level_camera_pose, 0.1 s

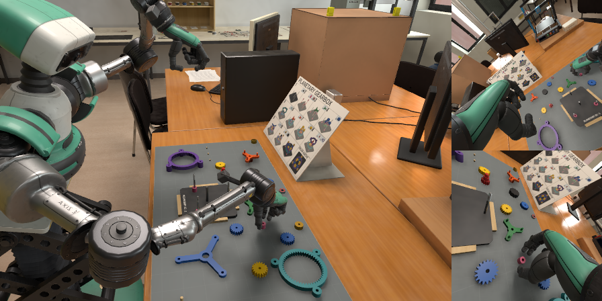R 117 608 683, 0 100 0, 50 0 86, 30, tips 15 24 124, 24 68 126, 6 69 125, -10 41 66, -21 39 60. L -104 249 911, 0 100 0, -99 0 -17, 19, tips 17 -23 106, 17 -70 108, 6 -44 74, -10 -40 66, -22 -38 60. Base. Camera 1377, 1 49 87, 100 -2 0
R529652421500600500550500586030t500500500i500500500m500500500r500500500l500500500 L474562478500600500401500483019t500500500i500500500m500500500r500500500l500500500 B500500500

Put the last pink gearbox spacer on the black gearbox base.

R529654421500600500550500586022t500503500i500494500m500495500r500500499 Li500500499
